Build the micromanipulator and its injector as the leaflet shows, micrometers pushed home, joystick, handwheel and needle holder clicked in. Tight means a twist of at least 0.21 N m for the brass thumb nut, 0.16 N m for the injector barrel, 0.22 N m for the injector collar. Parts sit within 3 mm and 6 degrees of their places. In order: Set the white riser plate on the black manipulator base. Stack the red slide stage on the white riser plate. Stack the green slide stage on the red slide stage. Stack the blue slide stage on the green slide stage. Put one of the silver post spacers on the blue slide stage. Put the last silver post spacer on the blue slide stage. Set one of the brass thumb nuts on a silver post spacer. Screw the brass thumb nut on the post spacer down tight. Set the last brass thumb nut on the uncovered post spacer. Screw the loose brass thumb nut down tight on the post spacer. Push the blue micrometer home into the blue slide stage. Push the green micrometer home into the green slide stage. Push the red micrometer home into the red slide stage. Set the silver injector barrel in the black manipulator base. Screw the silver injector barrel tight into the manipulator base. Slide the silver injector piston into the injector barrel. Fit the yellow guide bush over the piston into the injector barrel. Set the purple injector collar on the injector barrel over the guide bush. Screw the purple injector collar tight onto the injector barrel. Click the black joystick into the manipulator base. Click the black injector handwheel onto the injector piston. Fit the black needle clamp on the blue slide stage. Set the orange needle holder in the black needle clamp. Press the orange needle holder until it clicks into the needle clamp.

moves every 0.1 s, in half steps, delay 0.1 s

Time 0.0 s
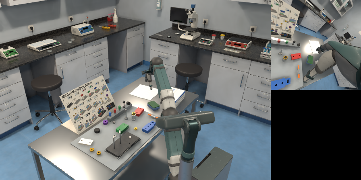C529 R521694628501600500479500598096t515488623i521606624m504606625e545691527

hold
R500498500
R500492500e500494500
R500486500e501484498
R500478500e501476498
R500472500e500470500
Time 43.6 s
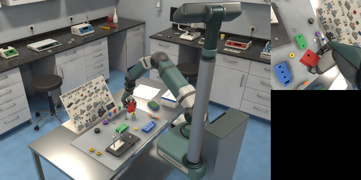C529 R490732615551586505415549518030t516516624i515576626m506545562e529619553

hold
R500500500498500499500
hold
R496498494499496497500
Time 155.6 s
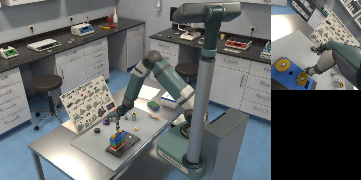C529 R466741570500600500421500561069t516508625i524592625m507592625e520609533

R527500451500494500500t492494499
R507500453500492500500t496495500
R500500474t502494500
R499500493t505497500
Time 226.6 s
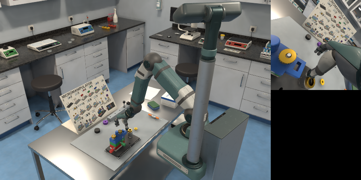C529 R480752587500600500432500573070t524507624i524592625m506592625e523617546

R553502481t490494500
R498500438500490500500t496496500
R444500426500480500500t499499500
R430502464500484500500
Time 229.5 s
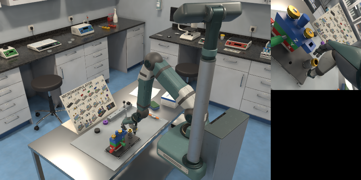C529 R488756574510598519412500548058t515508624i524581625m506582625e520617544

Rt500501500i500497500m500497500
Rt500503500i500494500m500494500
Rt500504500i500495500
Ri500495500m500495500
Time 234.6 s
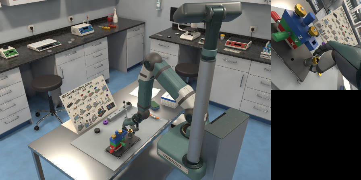C529 R488756574510598520412500547038t515521625i524574625m507573625e520617544

hold
Rt500506500i500496500m500495500
hold
Rt500506500i500496500m500495500
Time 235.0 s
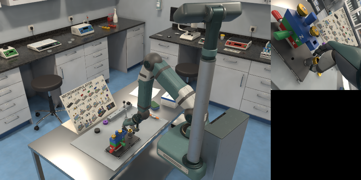C529 R488757574510598520412500547030t515525625i524570625m507569625e520617544

Rt500501499i500496500m500495500
Ri500496500m500495500
Ri500496500m500498500
Ri500496500m500500499
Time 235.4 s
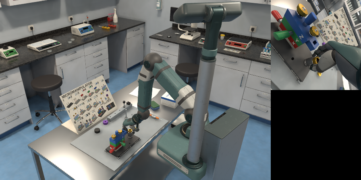C529 R488757574510598520412500547027t515524624i524566625m507566626e520617544

Rt501500500i500496500
Ri500495500
Rt501511498i499496499m499494499
Rt502524493i498490496m499488496
Rt503533488i497485494m499484494
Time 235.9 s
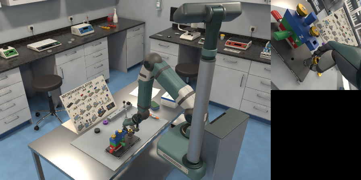C529 R488757574510598519412500547023t516526624i524564625m506565625e520617544

R500498500497502501500
R501498503492512503500t502531488i498484494m499484493
R500498504488520508500
R502498505485526511500
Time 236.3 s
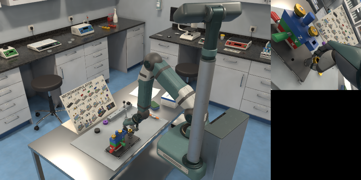C529 R488757574508599513417500555021t514527624i524562625m506565625e521617544

R502498505485528511500
R502498505484528513500
R504498506486528513500t506532488i497487495
R506498507486530513500
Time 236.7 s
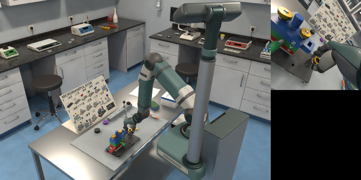C529 R488756574500600501429500570021t510527624i524560624m506565625e522617545

R507498505486530513500t510532488m500483493
R507500505487530514500
R508500506487528514500
R508500506489528517500t513532488
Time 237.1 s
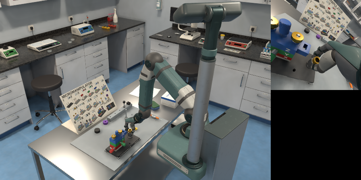C529 R488756574489599493444500583021t508527623i524560624m508566625e522617546

R507500503489528517500
R507500503t515532487m497482492
R507500503496508505500
hold
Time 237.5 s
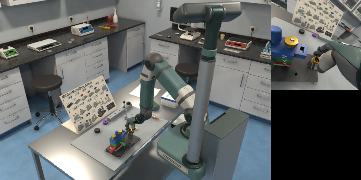C529 R488756574483598491452499588020t507528623i524560624m506567625e522618547

Rt517531488m499480492
R507500505t513524493i498491497m500484494
Rt505508498i499497499m500494498
Rt500499500i500501500m499501500
Rt500497500i500503500m499503500
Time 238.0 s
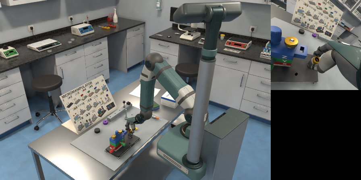C529 R488756574482598491452499588023t507527623i524561625m507568625e522618547

Rt500496500i500505500m499505500
Rt504488500i500515500m500512500
Rt506490501i500516500m500509500
Rt506494501i499511500m500504500
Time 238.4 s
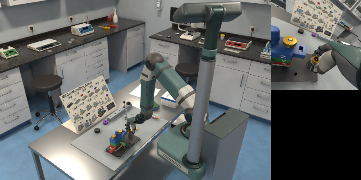C529 R489756575482598491453500588047t512516624i524578625m506579625e523618547

Ri499503500m500499500
R500500500500500500500i500499500
R500494500t501501500
R501468503
R503442508499504502500
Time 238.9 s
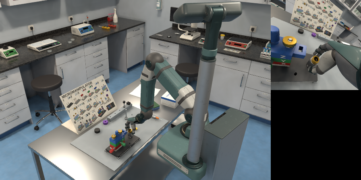C529 R489755575482598491453500588047t514516624i524578625m506577625e524616546

R507446535499524517500t501500500
R512468568499544534500
R512488594498554545500
R513496608499554548500
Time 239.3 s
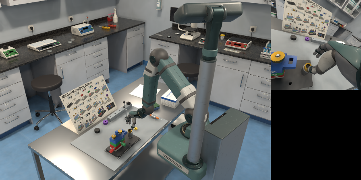C529 R490746584465594496473494596046t515516624i524578625m506577625e529614548

R513502612501552550500
R514508617502550553500
R510514619503548555500
R508518621502542557500
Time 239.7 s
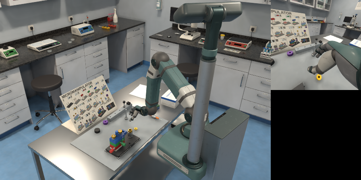C529 R490746608436575514513492599046t515516624i524578625m506577625e532626560

R499522606503534554500
R492524586502526546500
R489520552501514529500
R487514525502504512500
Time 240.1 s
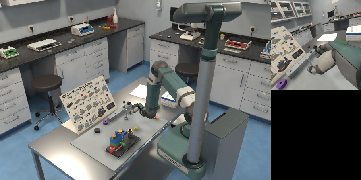C529 R488749629418548531536501593046t515516624i524578625m506577625e532641567

R492508509
R494504504
hold
hold
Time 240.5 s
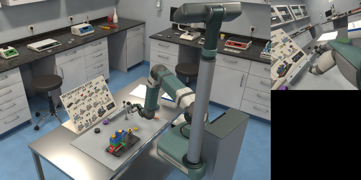C529 R486750631417547531536501593046t515516624i524578625m506577625e532643567

hold
hold
R490510504501498498500t500506500i500494500m500494500
R479518509503496499500t500512500i500488500m500488500
R476518510i500489500m500489500
